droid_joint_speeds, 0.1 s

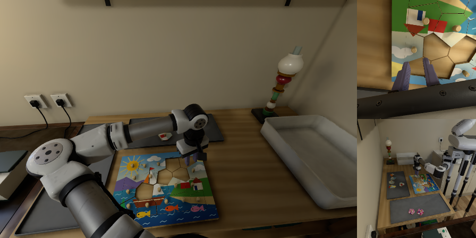R joints -69 95 83 129 82 92 82, 606 27 68, 0 0 -100, -61 79 0, 27. Torso joints 557. Base. Camera 254 15 561, 77 14 -62, 18 -98 0

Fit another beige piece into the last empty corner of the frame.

[0.04, 0.00, 0.04, -0.65, 0.05, 0.06, 0.61, 0.75, 0.000, 0.000, 0.000, 0.00]
